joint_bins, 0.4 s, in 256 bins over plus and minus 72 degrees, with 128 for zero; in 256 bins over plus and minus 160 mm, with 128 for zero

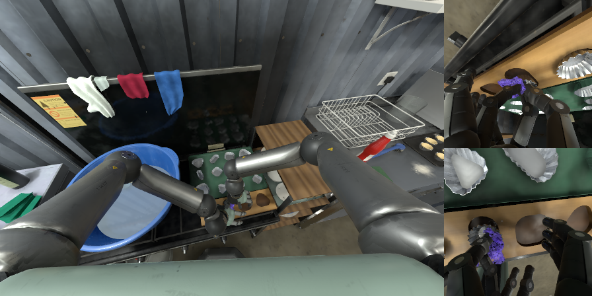R joints 71 14 -117 93 -68 -23 -108, 402 -99 738, 3 -15 -99, 17 -97 16, 86, tips 0 -53 145, 23 50 147, 0 51 147, -23 51 147. L joints 64 12 -124 107 -31 -60 42, 365 -44 749, 44 -24 -86, 50 87 1, 0, tips 0 18 145, 23 -77 146, 0 1 145, -23 -77 145. Torso joints 797. Base. Head -2 50. Camera 131 -5 1519, 64 -2 -77, -3 -100 0

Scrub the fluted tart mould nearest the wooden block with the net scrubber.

128 128 128 128 128 128 128 174 128 129 128 128 128 128 128 128 128 128 128 128 127 128 128 128 128 128 127 0 128 128 128 128 128 128 128 128 128 128 128 128 129 128 128 128 128 128
